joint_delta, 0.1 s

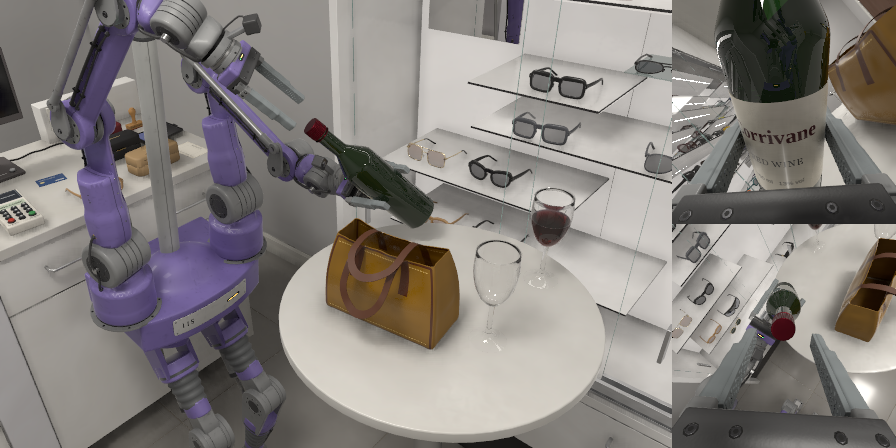R joints -13 -4 34 33 50 155, 382 13 1406, 44 56 -70, 48 -81 -33, 60. L joints 2 -14 113 155 27 -13, 505 145 1238, 94 -17 29, 4 -79 -61, 71. Torso joints 292. Camera 1143 -686 1803, -59 62 -53, 74 67 -3

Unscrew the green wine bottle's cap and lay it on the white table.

R482488534487490519500 L500499498500501499490
